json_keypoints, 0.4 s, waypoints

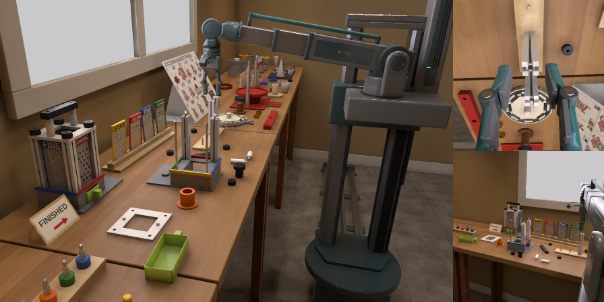R 211 -634 191, 1 0 -100, 0 -100 0, 37. Base. Camera 1564 -240 508, -90 -22 -37, -24 97 2
{"arm": {"points": [209.7, -634.6, 311.4, 210.8, -605.5, 191.5, 210.6, -662.9, 191.3]}, "base": [0.0, 0.0, 0.000]}

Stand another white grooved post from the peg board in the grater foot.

{"arm": {"points": [200.9, -636.2, 258.5, 201.2, -607.5, 138.5, 200.9, -664.9, 138.5]}}
